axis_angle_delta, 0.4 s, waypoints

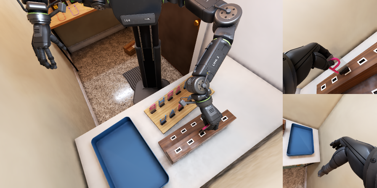R 535 -240 539, 0 0 -100, 100 0 0, 81, tips 13 -10 103, 18 89 104, 3 90 105, -11 90 102, -24 88 86. L 672 349 244, 14 10 -98, -79 -59 -17, 0, tips 13 -35 103, 20 -45 105, 5 -44 104, -9 -36 47, -18 -35 42. Base. Camera 896 165 865, -52 -17 -84, -11 98 -14

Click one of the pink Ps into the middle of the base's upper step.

right position: 0.0 0.0 0.0
left position: 0.1 0.0 -0.5; rotation: 0.61 -0.58 -0.54 5.7; gripper: 0.0; thumb: 0.5 -3.9 -2.9; index: -0.6 2.5 -1.5; middle: -0.2 2.0 -1.4; ring: 0.0 0.0 0.0; little: 0.1 0.1 0.1
base: 0.0 0.0 -0.1
